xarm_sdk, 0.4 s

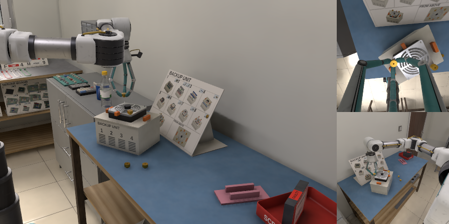R 566 -63 1024, 0 1 -100, -59 -81 0, 15, tips 0 -12 198, 14 8 198, -12 8 198. Base. Camera -37 -1368 1463, 51 79 -35, 84 -54 1
arm.set_servo_cartesian([566.1, -63.0, 1023.8, -179.8, 0.2, -36.0])
arm.set_gripper_position(74)
arm.move_thumb(0.0, -12.2, 198.0)
arm.move_index(13.9, 7.8, 198.4)
arm.move_middle(-11.6, 7.6, 198.4)
base.move(0.0, 0.0, 0.0)

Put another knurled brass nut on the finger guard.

arm.set_servo_cartesian([566.4, -67.1, 1012.5, -179.7, 0.0, -31.7])
arm.set_gripper_position(3)
arm.move_thumb(0.0, -1.2, 194.1)
arm.move_index(-4.2, -2.1, 190.6)
arm.move_middle(5.1, -0.7, 191.5)
